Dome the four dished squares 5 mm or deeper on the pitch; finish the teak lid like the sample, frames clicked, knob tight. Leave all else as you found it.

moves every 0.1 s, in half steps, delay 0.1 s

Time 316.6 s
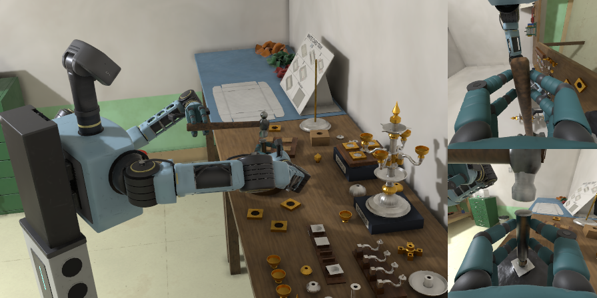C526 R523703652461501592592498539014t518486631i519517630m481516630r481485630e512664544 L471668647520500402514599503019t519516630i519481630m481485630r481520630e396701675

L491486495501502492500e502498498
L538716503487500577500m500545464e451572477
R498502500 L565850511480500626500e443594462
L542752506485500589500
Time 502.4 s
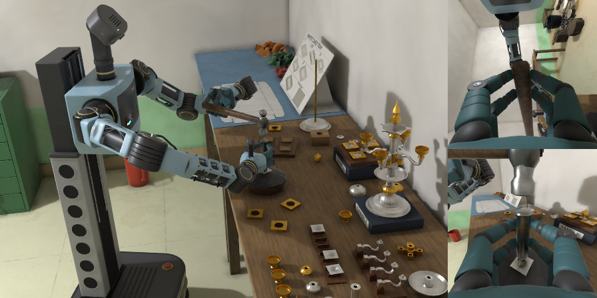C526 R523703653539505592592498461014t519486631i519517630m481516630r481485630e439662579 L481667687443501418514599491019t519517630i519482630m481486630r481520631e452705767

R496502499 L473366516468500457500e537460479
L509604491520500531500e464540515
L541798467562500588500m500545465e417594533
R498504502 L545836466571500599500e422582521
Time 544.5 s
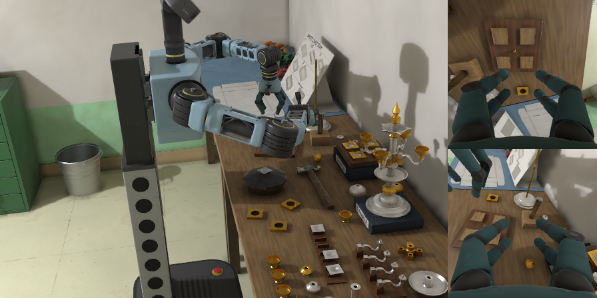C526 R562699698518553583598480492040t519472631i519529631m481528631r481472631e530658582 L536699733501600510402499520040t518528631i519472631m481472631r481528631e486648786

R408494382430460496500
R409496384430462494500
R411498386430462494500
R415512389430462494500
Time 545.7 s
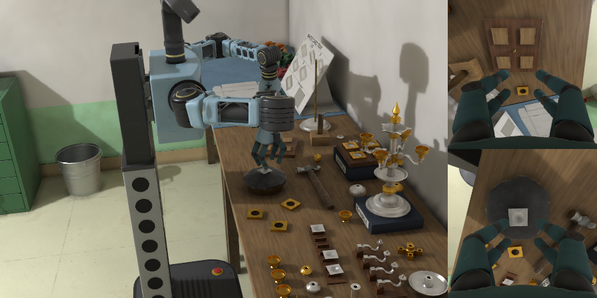C526 R528712651500600503581498559040t519472631i519529631m481528631r481472631e529637576 L536699733501600510402499520040t518528631i519472631m481472631r481528631e486648786

R496500497498500500500
hold
hold
hold
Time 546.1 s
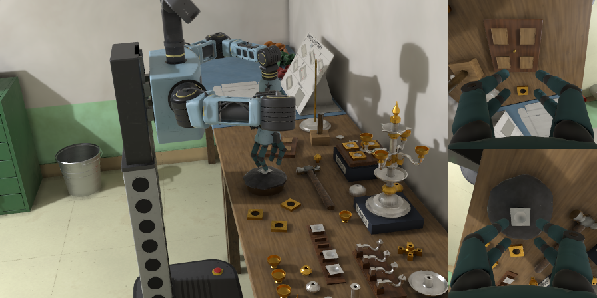C526 R527713651500600500580500559040t519472631i519529631m481528631r481472631e529637577 L536699733501600510402499520040t518528631i519472631m481472631r481528631e486648786

hold
hold
R500502502
hold
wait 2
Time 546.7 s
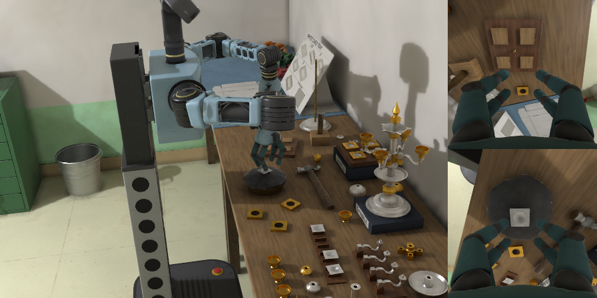C526 R527713651500600500580500559040t519472631i519529631m481528631r481472631e530637577 L536699733501600510402499520040t518528631i519472631m481472631r481528631e486648786

hold
R498496498 L498494500
R498482498e500482500 L498482500e502480500
R498464498e500464500 L498464500e502464500
R498446500e500450500 L498446498e502448498
R498436500e500442500 L498434498e502442498
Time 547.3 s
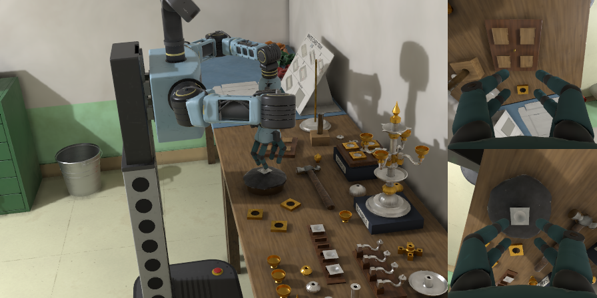C526 R527711651500600500580500559040t519472631i519529631m481528631r481472631e529635577 L536696733501600510402499520040t518528631i519472631m481472631r481528631e486646786

R498436500e500442500 L498434498e502442498
R498440500e500442500 L498438500e502442498
R498450500e502448502 L498450500e502448500
R498464500e502458502 L498466500e500456500
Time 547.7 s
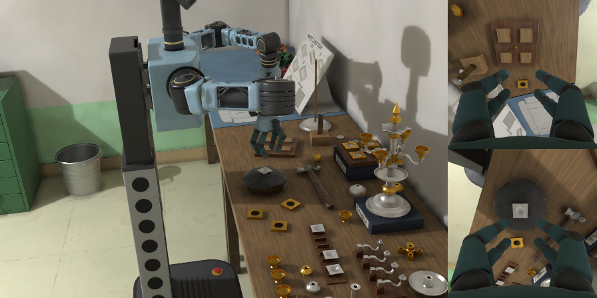C526 R527700651500600500580500559040t519472631i519529631m481528631r481472631e529625577 L536685733501600510402499520040t518528631i519472631m481472631r481528631e486636786

R498482498
hold
hold
hold
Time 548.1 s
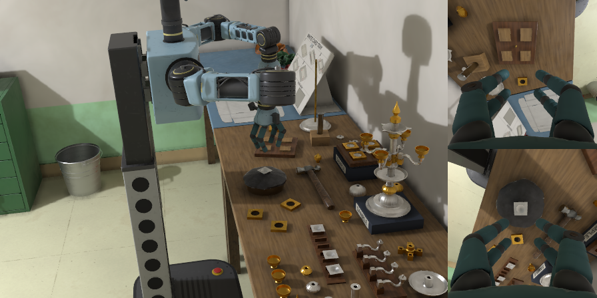C526 R527696651500600500580500559040t519472631i519529631m481528631r481472631e529620577 L536681733501600510402499520040t518528631i519472631m481472631r481528631e486630786

R499524496
R497550492
R498566488
R498562488
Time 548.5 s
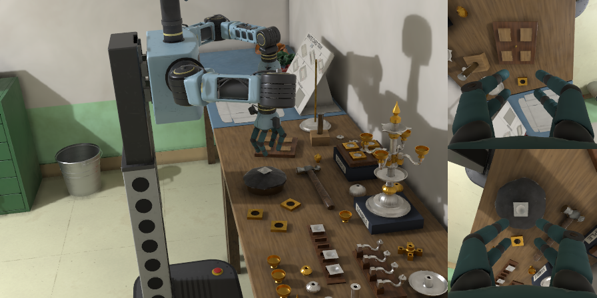C526 R527701650500600500580500559040t519472631i519529631m481528631r481472631e530621577 L536681733501600510402499520040t518528631i519472631m481472631r481528631e486630786

R497542492
R497522495
hold
hold
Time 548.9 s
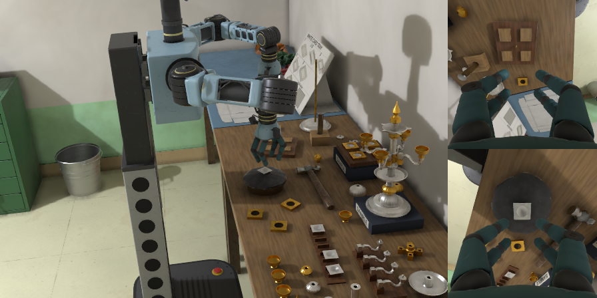C526 R527708649500600500580500559040t519472631i519529631m481528631r481472631e530626578 L536681733501600510402499520040t518528631i519472631m481472631r481528631e486630786

hold
R498512498
R498528498
R498544498
R498550500
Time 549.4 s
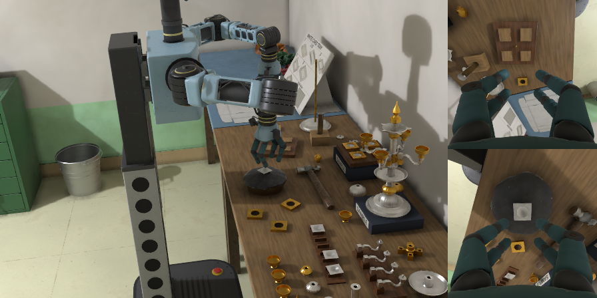C526 R527710649500600500580500559040t519472631i519529631m481528631r481472631e530627578 L536681733501600510402499520040t518528631i519472631m481472631r481528631e486630786

R498548500
R498538500
R498522500
hold
